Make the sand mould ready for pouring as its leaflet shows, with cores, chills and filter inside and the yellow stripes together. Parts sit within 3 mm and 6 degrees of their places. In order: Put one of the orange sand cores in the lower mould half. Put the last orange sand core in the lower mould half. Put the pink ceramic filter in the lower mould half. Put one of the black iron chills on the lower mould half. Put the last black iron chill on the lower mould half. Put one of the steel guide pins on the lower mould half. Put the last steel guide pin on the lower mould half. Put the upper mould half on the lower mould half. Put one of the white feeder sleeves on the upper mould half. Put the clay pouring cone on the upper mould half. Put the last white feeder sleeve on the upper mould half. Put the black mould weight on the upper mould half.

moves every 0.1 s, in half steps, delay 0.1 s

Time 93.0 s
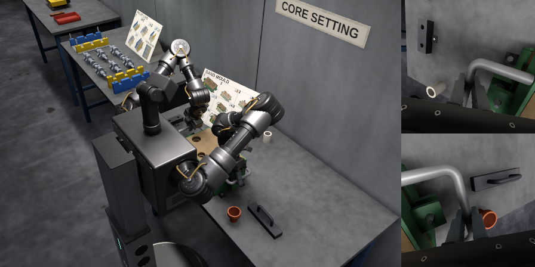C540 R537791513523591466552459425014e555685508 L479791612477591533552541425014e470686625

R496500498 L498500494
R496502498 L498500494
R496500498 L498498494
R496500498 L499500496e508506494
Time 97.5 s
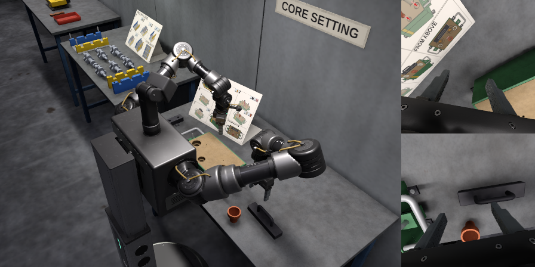C540 R557789497500600500557500418082e579690449 L522789608503599513479513403068e473689624

hold
hold
R502500503 L501500504
R504500505 L501502504
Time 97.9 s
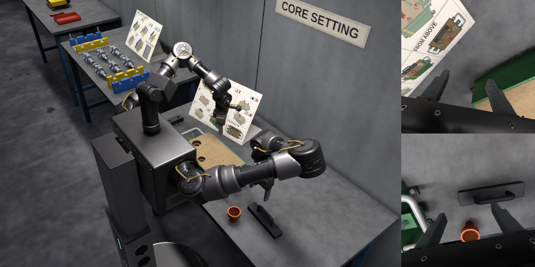C540 R557789497500600500557500418082e579690449 L522789608503599513479513403068e473689624

hold
hold
hold
hold
B505500497
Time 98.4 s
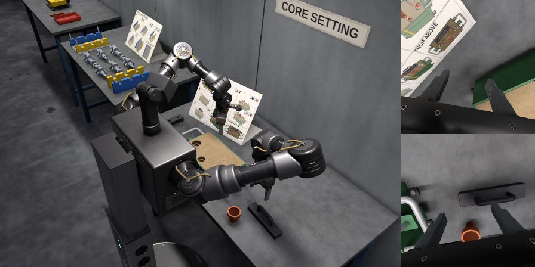C540 R557789498500600500557500418082e579691449 L522789609503599513479513403068e473689624

B518500488
L503500500 B534499480
B544500479
B542500483
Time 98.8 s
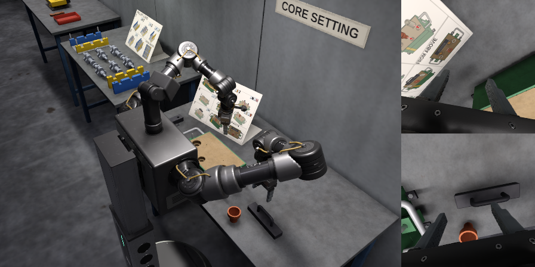C540 R561788495501600500553499415082e582690446 L532788608504599513474514404068e485689626

B532500488
hold
hold
hold
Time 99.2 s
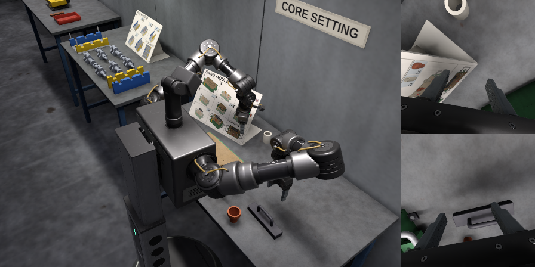C540 R576790499499600499550500413082e591690447 L551790612503599512470513405068e501689631

R486494494501500499500
hold
hold
R510506505
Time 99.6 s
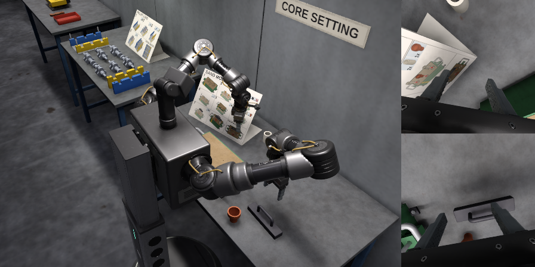C540 R572788497501600500550500414082e591691447 L547788611505599513471514405068e500689631

hold
hold
hold
hold
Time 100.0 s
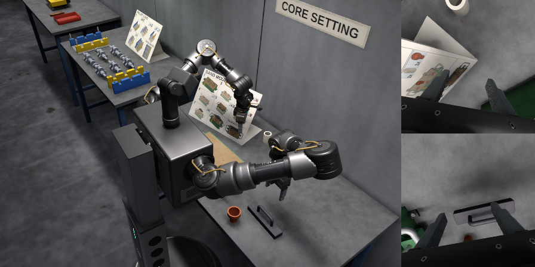C540 R573789498500600500550500413082e591691447 L548789612504599513471513405068e501689631

L521490494499506501500
L540478487496512501500
L566476473494518503500
L586486468494520503500
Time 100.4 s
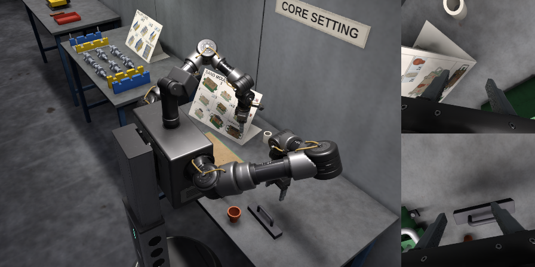C540 R574789498500600500550500413082e591691447 L552787611504599512467512406068e502688629

L601504476493524504500
L603516496491524503500
L598528522491524503500
L587534545494522503500e551564455
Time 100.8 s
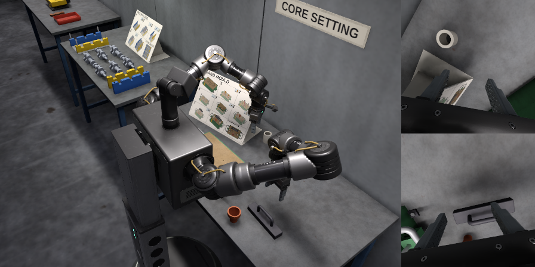C540 R574789498500600500550500413082e591691447 L569787606503600506454507412068e512692619

L575544556494524503500e554586455
L562554557494522503500e552602450
L544558544497518503500e542594452
L528554526499514501500e529574461
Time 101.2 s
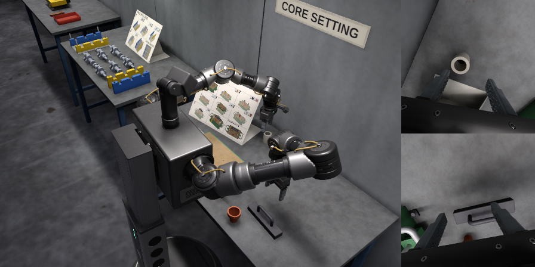C540 R573789498500600500550500413082e591691447 L584794615501600501441501419068e522707609

L511534512
L501514504500504500500
hold
hold
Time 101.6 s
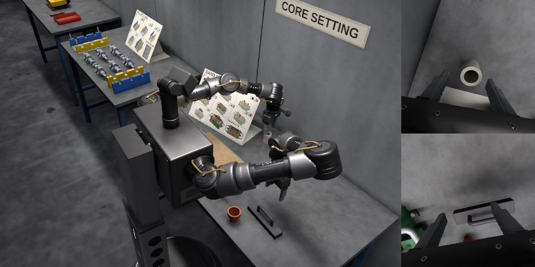C540 R574789498500600500550500413082e591691447 L588801619500600500436500423068e526717604

hold
hold
L494526497
L489550494
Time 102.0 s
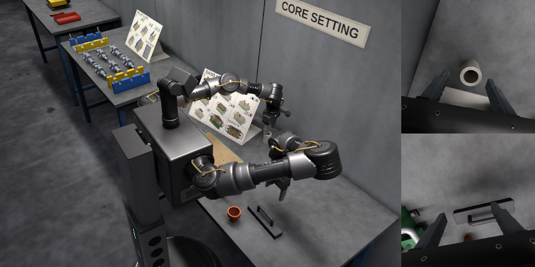C540 R574789498500600500550500413082e591691447 L588802619500600500435500424068e526717604

L489562494e498540516
Re500500500 L494550497499498499462e498538510
L497530500e498526504
L501510501e503512497
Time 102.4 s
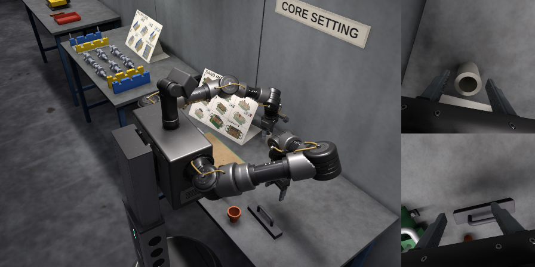C540 R573789498500600500550500413082e591691447 L586811618500600500436500424064e526723606

hold
hold
hold
L500498500
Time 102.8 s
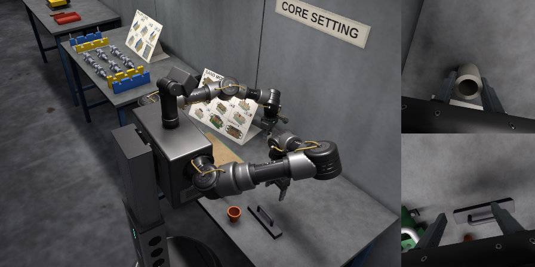C540 R573789498500600500550500413082e591691447 L586812618500600499436500423043e526725606

L499482499
L496460496
L482436481
L464422459
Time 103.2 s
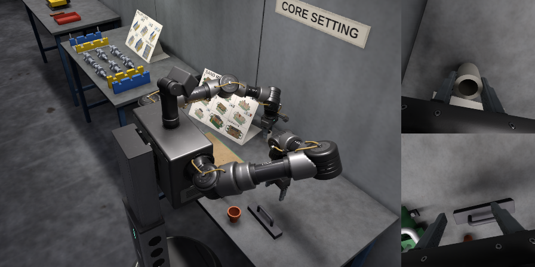C540 R574789498500600500550500413082e591691447 L586808617500600500436500423043e526722607

L448422439
L438430426
L433438418e462432536
L430442415e467432523
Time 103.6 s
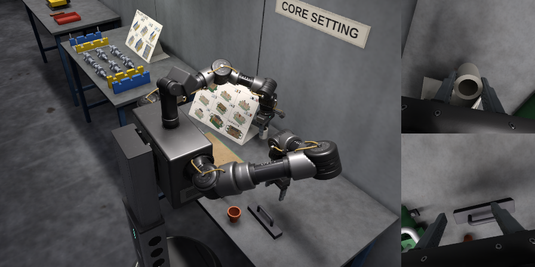C540 R573789498500600500550500413082e591691447 L576794606501600500436501423043e519708617

L429444413e471434511
L427444412e475434499
L426448413e479440492
L425452412
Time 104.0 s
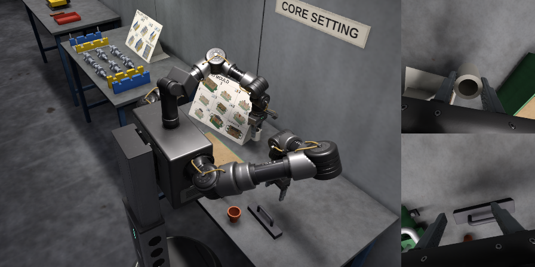C540 R573789498500600500550500413082e591691447 L563784590501600500436501423043e513695620

L425462409
L423470407
L422482406
L421490404
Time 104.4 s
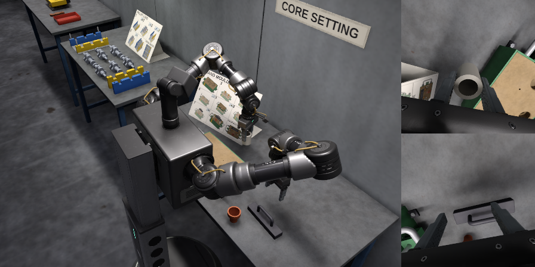C540 R573789498500600500550500413082e591691447 L549776573501600500436501423043e511688618

L421496402
L421500402e523486445
L421502402
L421506404
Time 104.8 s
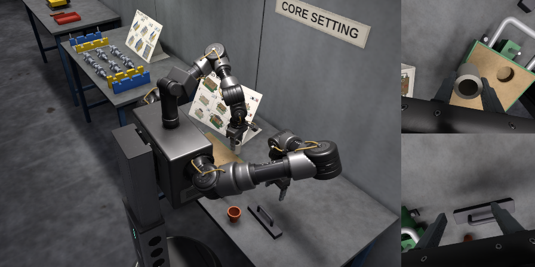C540 R573789498500600500550500413082e591691447 L534776555501600500436501423043e514685610

L427516412
L437530425
L459538451
L481536477
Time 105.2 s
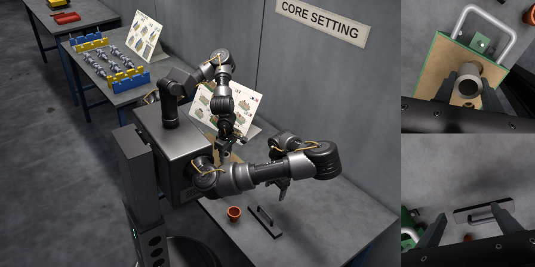C540 R573789498500600500550500413082e591691447 L521779539501600500436500423043e519685597

L494524494
hold
hold
hold
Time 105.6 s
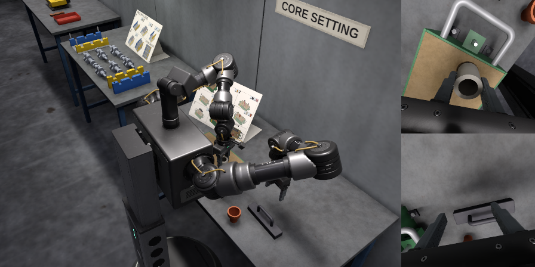C540 R574789498500600500550500413082e591691447 L520783537500600499436500423043e522689593

hold
L500500503
L498504504
L498506504
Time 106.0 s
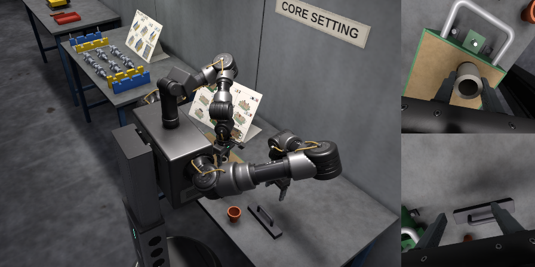C540 R573789498500600500550500413082e591691447 L520783537500600500436500423043e522689593

L499510501
L500512500
L500514500
L500512500
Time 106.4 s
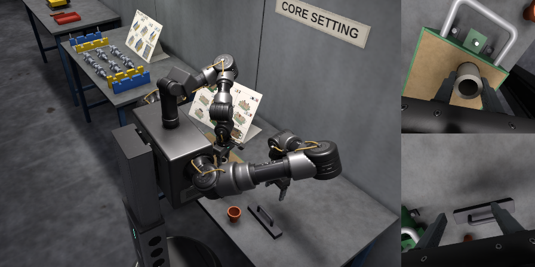C540 R573789498500600500550500413082e591691447 L520785538500600500436500423043e523690594

L500512500
L500512500
L499512501
L499512501
